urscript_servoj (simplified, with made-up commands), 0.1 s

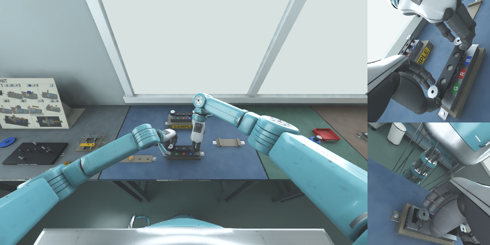R joints 68 6 -76 47 96 -100 -121, 440 -64 78, 0 1 -100, -95 32 1, 29, tips 15 25 124, 24 69 125, 6 69 125. L joints 39 29 -60 111 24 -72 37, 439 66 78, -1 0 -100, -89 46 0, 29, tips 15 -24 124, 24 -69 126, 6 -69 125. Torso joints 401. Base. Head 0 48. Camera 119 0 606, 67 0 -74, 0 -100 0
right: servoj([1.1943, 0.0972, -1.3250, 0.8209, 1.6766, -1.7498, -2.1043])
right: rq_move(179)
right: set_thumb([0.015, 0.025, 0.124])
right: set_index([0.024, 0.069, 0.125])
right: set_middle([0.006, 0.069, 0.125])
left: servoj([0.6800, 0.5147, -1.0415, 1.9387, 0.4214, -1.2535, 0.6544])
left: rq_move(177)
left: set_thumb([0.015, -0.024, 0.124])
left: set_index([0.024, -0.069, 0.126])
left: set_middle([0.006, -0.069, 0.125])
set_torso([0.401])
set_base([0.000, 0.000, 0.0000])
set_head([0.0010, 0.8371])

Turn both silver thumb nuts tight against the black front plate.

right: servoj([1.2615, -0.0593, -1.4859, 0.6504, 1.6153, -1.8764, -2.5314])
right: set_thumb([0.015, 0.024, 0.124])
right: set_middle([0.006, 0.068, 0.125])
left: servoj([0.6075, 0.3526, -1.0143, 1.9276, 0.1021, -1.5735, 1.0386])
left: set_thumb([0.015, -0.025, 0.124])
left: set_index([0.024, -0.068, 0.126])
